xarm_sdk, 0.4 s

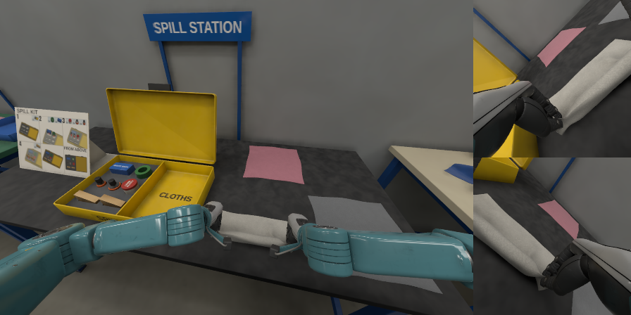R 420 -107 40, 0 0 -100, 100 -2 0, 0, tips 17 32 124, 21 46 124, 5 45 125. L 422 128 39, 1 0 -100, -100 1 -1, 0, tips 15 -34 124, 21 -46 124, 3 -44 124. Base. Camera 165 15 529, 79 14 -60, 17 -99 0
right.set_servo_cartesian([419.7, -106.6, 40.0, -179.8, 0.0, 89.1])
right.set_gripper_position(0)
right.move_thumb(16.7, 32.5, 124.3)
right.move_index(21.1, 46.0, 124.2)
right.move_middle(4.6, 45.2, 125.0)
left.set_servo_cartesian([422.0, 127.8, 39.0, -179.7, -0.3, -90.7])
left.set_gripper_position(0)
left.move_thumb(15.2, -34.1, 124.1)
left.move_index(21.2, -46.0, 124.2)
left.move_middle(3.5, -43.5, 123.6)
base.move(0.0, 0.0, 0.0)

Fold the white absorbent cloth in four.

right.set_servo_cartesian([402.3, -106.5, 25.2, -179.7, 0.0, 89.1])
right.move_thumb(19.1, 64.8, 110.2)
right.move_index(18.0, 26.3, 113.8)
right.move_middle(5.3, 36.1, 119.1)
left.set_servo_cartesian([405.7, 127.3, 25.0, -179.7, -0.2, -90.7])
left.move_thumb(19.1, -66.4, 109.8)
left.move_index(18.2, -26.2, 113.5)
left.move_middle(5.2, -36.8, 119.1)
base.move(0.0, 0.2, 0.0)
